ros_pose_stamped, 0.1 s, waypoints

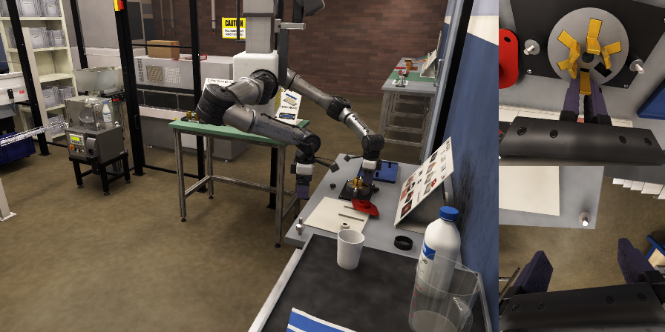R 246 -493 187, 0 0 -100, 0 -100 0, 94. L 517 -110 72, 1 0 -100, 24 97 0, 11. Camera 276 -1651 746, -17 91 -39, 98 19 1
right_pose: {position: {x: 0.2462, y: -0.4927, z: 0.1866}, orientation: {x: 1.000, y: 0.000, z: 0.000, w: 0.000}}
right_gripper: {position: 0.0940}
left_pose: {position: {x: 0.5170, y: -0.1104, z: 0.0715}, orientation: {x: 0.122, y: 0.993, z: -0.001, w: 0.004}}
left_gripper: {position: 0.0111}

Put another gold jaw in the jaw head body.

right_pose: {position: {x: 0.2461, y: -0.4928, z: 0.1866}, orientation: {x: 1.000, y: -0.001, z: 0.000, w: 0.000}}
left_pose: {position: {x: 0.5165, y: -0.1107, z: 0.0672}, orientation: {x: 0.124, y: 0.992, z: -0.002, w: 0.003}}
left_gripper: {position: 0.0001}
